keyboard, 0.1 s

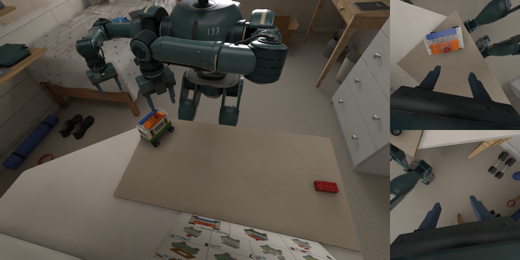R -430 522 655, 0 100 0, -85 0 -53, 69. L -147 433 459, 0 100 0, 88 0 47, 66. Base. Camera 653, -6 79 61, 100 7 0

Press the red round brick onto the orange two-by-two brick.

L> d2 f1 s1 z40
